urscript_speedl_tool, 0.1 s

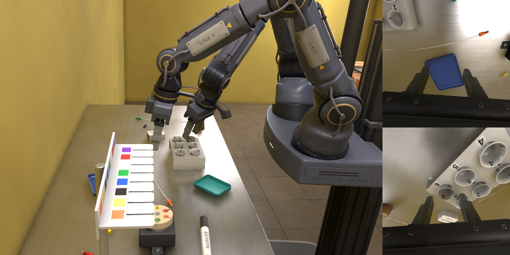R 25 492 1125, -29 93 22, -58 0 -81, 47. L -74 423 906, -18 98 0, 0 0 -100, 62. Base. Camera 564, 2 39 92, 100 -5 0

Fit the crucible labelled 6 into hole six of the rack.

speedl(in_tool([0.001, 0.038, -0.155, 0.00, 0.00, 0.00]), a=5) # right
rq_move(130) # right
speedl(in_tool([0.000, 0.000, 0.000, 0.00, 0.00, 0.00]), a=5) # left
rq_move(111) # left
set_base([0.000, 0.000, 0.00])
